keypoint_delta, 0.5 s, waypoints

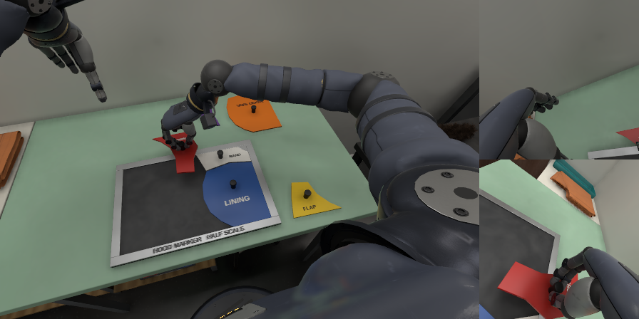R -155 485 407, -3 100 0, -100 -3 -4, 6, tips 15 37 124, 24 58 125, 6 57 125, -10 43 56, -22 42 51. L -291 282 406, 0 100 0, 53 0 -85, 96, tips 15 12 123, 21 -106 124, 4 -106 125, -13 -107 122, -28 -104 102. Camera 562, 0 81 59, 100 0 0

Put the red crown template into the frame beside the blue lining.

R518521440492500498505500498t501509497i499494498m500495498r500500500l500500500 L500500500
